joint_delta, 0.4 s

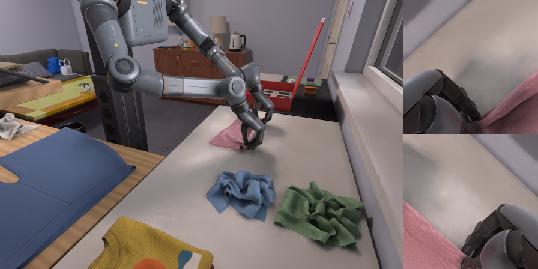R joints 29 29 -50 82 21 -61 49, 597 -126 783, -17 -1 -99, 98 6 -17, 0, tips 17 41 122, 24 57 124, 6 58 124, -14 58 121. L joints 35 28 -58 79 23 -60 55, 600 83 783, -18 -1 -98, -98 6 18, 1, tips 17 -40 122, 24 -57 124, 6 -58 124, -13 -57 121. Torso joints 723. Base. Camera 718 -858 1199, -35 81 -47, 92 39 0

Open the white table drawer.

R505495499489497506500516t500490502i500505501m500506501r500506500 L503496500490497508500517t500511502i500493500m500495501r500494500 B500500500
